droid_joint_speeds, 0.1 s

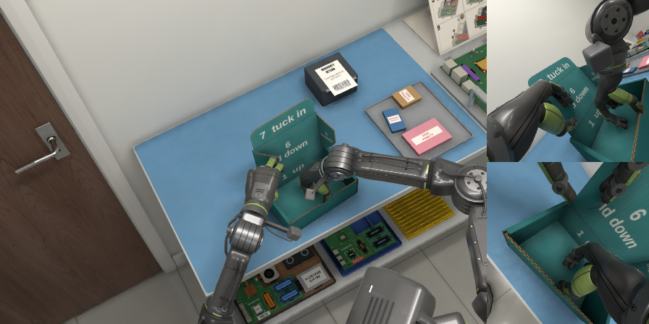R joints 93 17 -96 77 82 -63 28, 555 -1 872, -16 -12 -98, 80 56 -20, 31, tips 14 24 124, 24 70 126, 6 70 125, -10 40 66, -22 39 59. L joints 38 27 -24 117 30 -60 17, 567 101 992, 58 -28 -76, -68 35 -65, 30, tips 15 -25 124, 24 -69 126, 6 -70 126, -10 -40 66, -21 -39 59. Torso joints 335. Base. Camera -195 181 2231, 56 -1 -83, -20 -97 -13

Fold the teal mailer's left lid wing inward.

[0.00, 0.00, 0.00, 0.00, 0.00, 0.00, 0.00, 0.58, 0.000, 0.000, 0.000, 0.000, 0.000, 0.000, 0.000, 0.000, 0.000, 0.000, 0.000, 0.000, 0.000, 0.000, 0.000, -0.10, 0.50, 0.11, -0.02, 1.16, 0.43, -0.64, 0.69, 0.000, 0.000, 0.000, 0.000, 0.000, 0.000, 0.000, 0.000, 0.000, 0.000, 0.000, 0.000, 0.000, 0.000, 0.000, 0.000, 0.000, 0.000, 0.00]
